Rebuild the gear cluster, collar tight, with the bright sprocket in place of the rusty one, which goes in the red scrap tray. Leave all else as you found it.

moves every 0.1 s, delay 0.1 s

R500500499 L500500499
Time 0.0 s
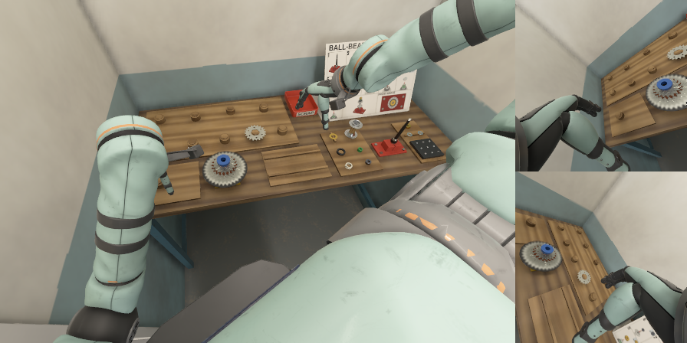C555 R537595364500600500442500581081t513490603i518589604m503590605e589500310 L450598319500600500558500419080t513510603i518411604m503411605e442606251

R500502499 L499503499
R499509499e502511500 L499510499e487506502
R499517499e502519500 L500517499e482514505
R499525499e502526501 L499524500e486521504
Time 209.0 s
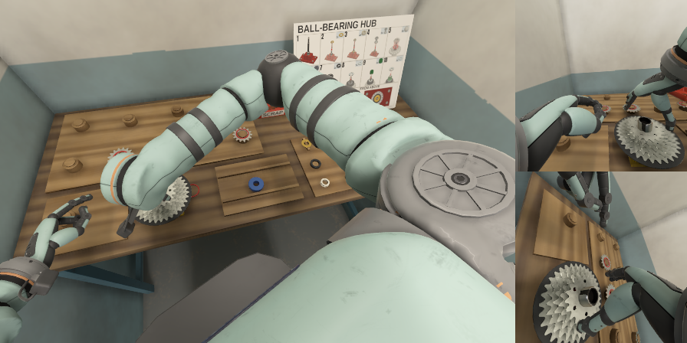C557 R449614313518597517421504561081t515504606i520605596m503609600e514560338 L427609288546571553561518423000t527434580i524408602m504466554e427617182

R526499523488512515500
R528502524487513516500e560506510
R528503523487513517500e562505505
R526506521487512517500
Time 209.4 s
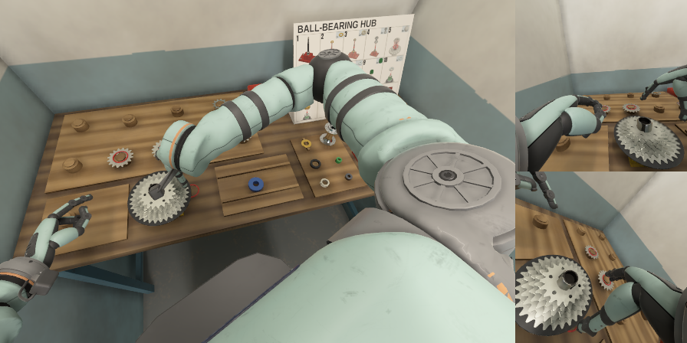C558 R459614322496600497432500574081t515504606i520605596m503609600e537562344 L427609288546571553561518423000t527434580i524408602m504466554e426617182

R522511518487511516500
R516519513488507515500
R510526507490502514500
R505524503493500511500
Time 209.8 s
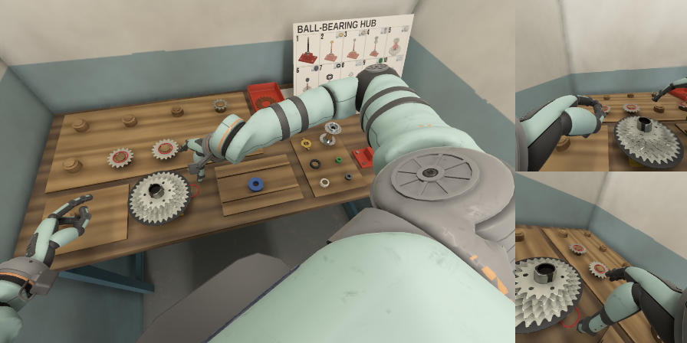C558 R467620329471594480443500582081t515504606i520605596m503609600e561566342 L427609288546571553561518423000t527434580i524408602m504466554e426617182

R503518501495500507500
R501509499
R500503499499500501500
hold
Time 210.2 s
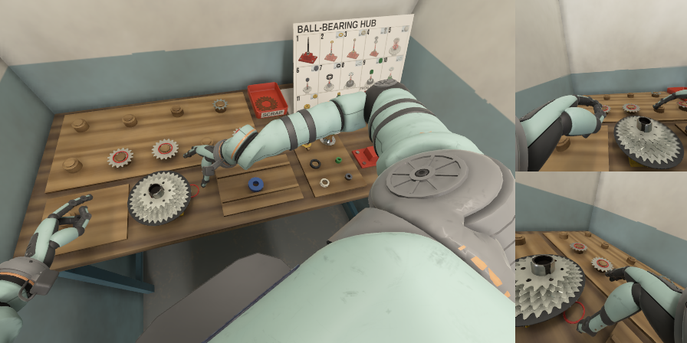C558 R467626329463589474443500582081t515504606i520605596m503609600e568571339 L427609288546571553561518423000t527434580i524408602m504466554e426617182

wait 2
Rt500499500i498498501m500494502
Rt499495500i496493504m500467505
Rt499490499i494488506m500438489
Rt499487497i495488505m501437465
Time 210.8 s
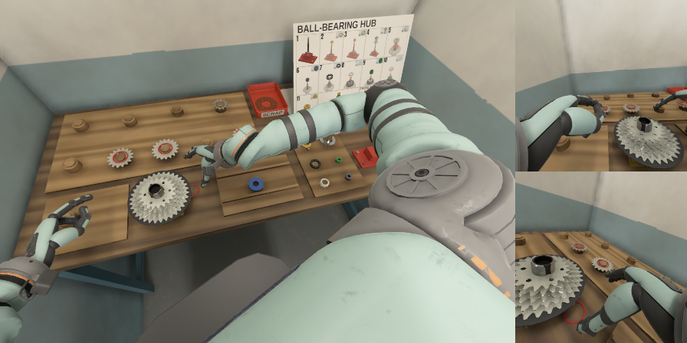C558 R467626329463589474443500582081t514503606i518601598m503600603e568572339 L427609288546571553561518423000t527434580i524408602m504466554e426617182

Rm502459458
Rt499493498
hold
hold
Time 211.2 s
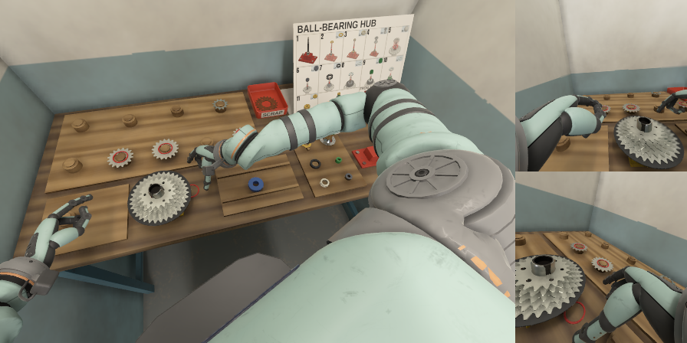C558 R467626329463589474443500582060t513491603i513589603m505537566e568572339 L427609288546571553561518423000t527434580i524408602m504466554e426617182

hold
hold
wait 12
R498506498t500502501i499495502
R496511496t500507501i499488497
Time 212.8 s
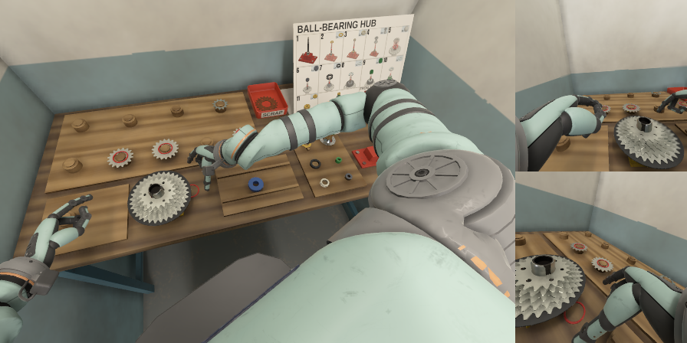C558 R467626329463589474443500582061t513489603i513589603m505537563e568572339 L427609288546571553561518423000t527434580i524408602m504466554e426617182

R495513495t500510499i499483490
R495513496t500512494i500486488
R495513496i500492489
R495513496
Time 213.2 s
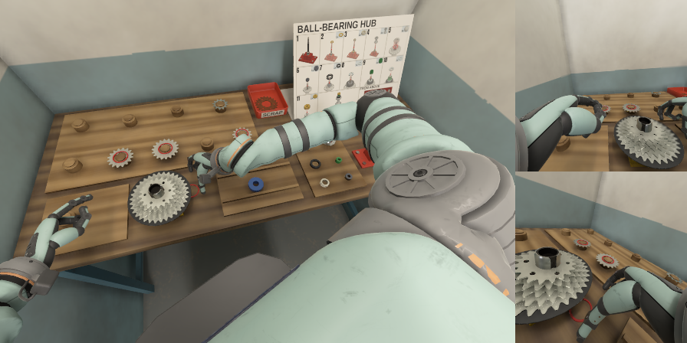C558 R465632327463589474443500582040t512501602i512571595m505537563e565576337 L427609288546571553561518423000t527434580i524408602m504466554e426617182

R495513495t497500492i500498498e493509497
R495513495e493508497
R495512496t499500488e494509497
R496510496t499501493e495508497
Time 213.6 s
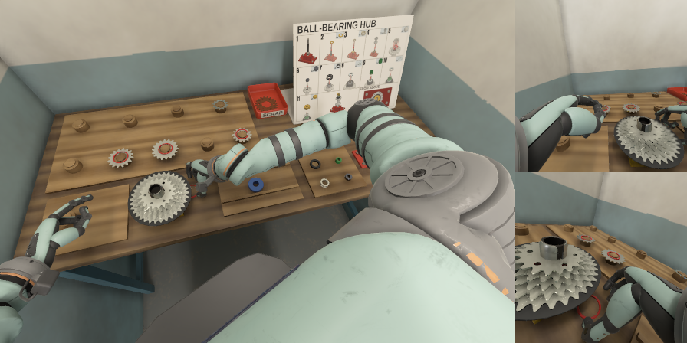C557 R462638326463589474443500582033t513507597i513568591m505537563e563581336 L427609289546571553561518423000t527434580i524408602m504466554e426617182

R498506497t500503495
Rt500501500i500498500
Rt500504501i500495499m500500498
Rt500501499i500500499m500500499
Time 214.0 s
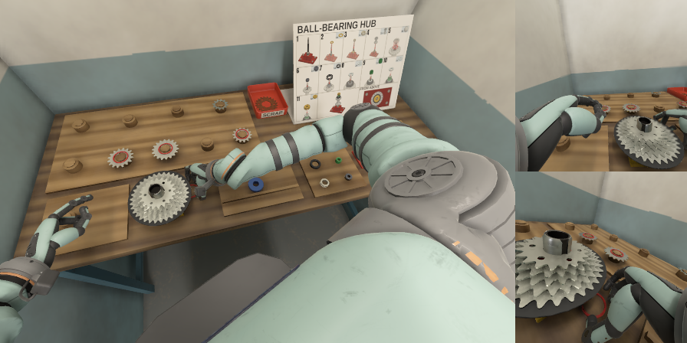C557 R462640325463589474443500582030t513509592i513567591m505537563e561583335 L427609288546571553561518423000t527434580i524408602m504466554e426617182

Rt500501498i500502500
Rm500500501
hold
hold
R499503499
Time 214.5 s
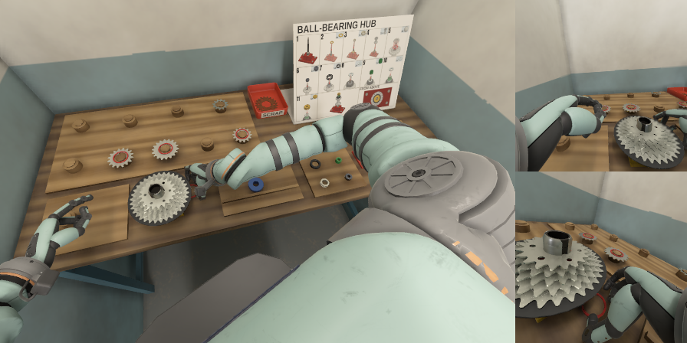C557 R462640325463589474443500582029t513510591i513568591m505537562e561583335 L427609288546571553561518423000t527434580i524408602m504466554e426617182

R498506499
R498507498
R498506498
R499504499
